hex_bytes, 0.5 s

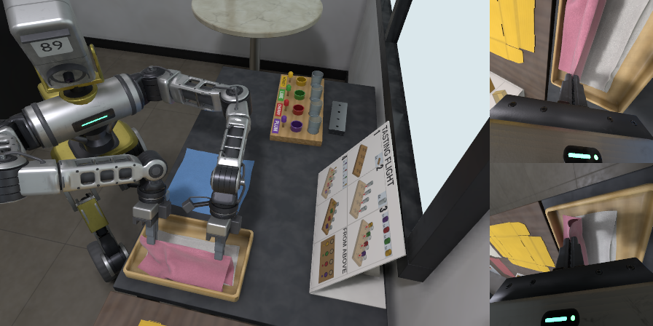R -231 797 471, -9 91 -40, 21 41 89, 2. L -54 797 429, -9 91 -40, 21 41 89, 2. Base. Camera 1665, 1 73 68, 100 -1 0

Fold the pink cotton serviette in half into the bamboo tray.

8089AF88B8F280F7F7FFF8079B78828F680C7F7FFF800800800
